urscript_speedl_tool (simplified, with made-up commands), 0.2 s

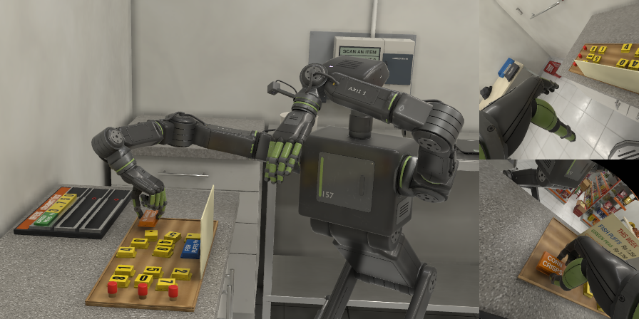R -220 628 1688, 0 100 1, 99 0 -11, 18, tips 15 23 124, 15 69 125, 7 43 71, -10 40 63, -21 39 57. L 112 433 1471, 0 100 0, 55 0 83, 96, tips 15 12 123, 21 -106 124, 4 -106 125, -13 -107 122, -28 -104 102. Base. Camera 671, 1 27 96, 100 -3 0

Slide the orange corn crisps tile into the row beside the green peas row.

right: speedl(in_tool([0.050, -0.047, -0.050, 0.06, 0.01, 0.70]), a=5)
right: rq_move(246)
right: set_thumb([0.000, 0.000, 0.000])
right: set_index([0.000, 0.000, 0.000])
right: set_middle([0.000, 0.000, -0.006])
right: set_ring([0.000, 0.001, -0.014])
right: set_little([0.004, 0.003, -0.006])
left: speedl(in_tool([0.000, 0.000, 0.000, 0.00, 0.00, 0.00]), a=5)
left: rq_move(0)
left: set_thumb([0.000, 0.000, 0.000])
left: set_index([0.000, 0.000, 0.000])
left: set_middle([0.000, 0.000, 0.000])
left: set_ring([0.000, 0.000, 0.000])
left: set_little([0.000, 0.000, 0.000])
set_base([0.000, 0.000, 0.00])
